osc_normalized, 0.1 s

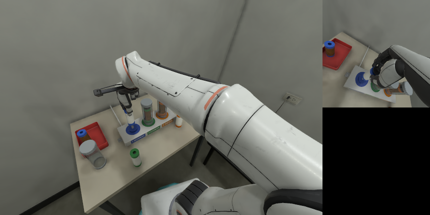R 497 169 196, 0 0 -100, 98 22 0, 30, tips 22 41 176, 34 93 178, 8 92 177, -14 60 80, -31 59 72. Camera 21 133 609, 72 -21 -67, -28 -96 0

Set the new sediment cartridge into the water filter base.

[-0.003, 0.003, -0.009, 0.000, 0.000, 0.000, 0.77, 0.000, 0.000, 0.000, 0.000, 0.000, 0.000, 0.000, 0.000, 0.000, 0.000, 0.000, 0.000, 0.000, 0.000, 0.000]
